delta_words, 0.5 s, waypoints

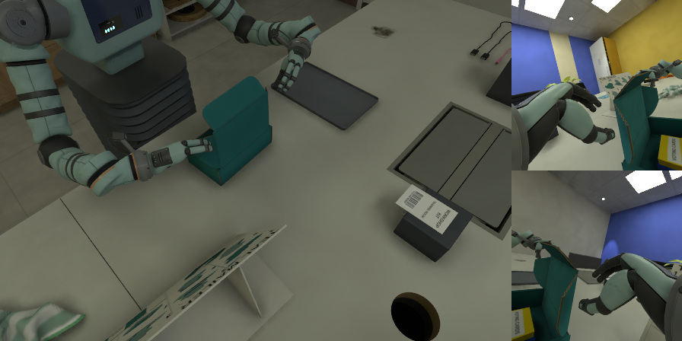R -144 537 479, 52 61 59, 82 -56 -14, 43, tips 12 11 104, 18 67 105, 4 67 105. L 48 537 701, -52 62 -58, -23 55 80, 43, tips 12 -11 105, 18 -67 106, 3 -68 105. Base. Camera 1470, -2 79 61, 100 3 0

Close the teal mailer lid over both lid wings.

R right 20 away 32 open 1t500499500i500499500m500501499 L left 27 near 27 tipaway 0 close 1t500500500i500500500m501500500 B500500500
